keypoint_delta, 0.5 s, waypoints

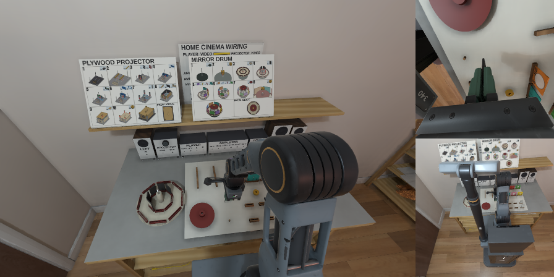R 94 626 370, -6 100 0, -11 -1 99, 3. Base. Head -6 39. Camera 740, 0 63 78, 100 0 0

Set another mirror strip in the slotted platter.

R308479477485498503486498494 B500500500
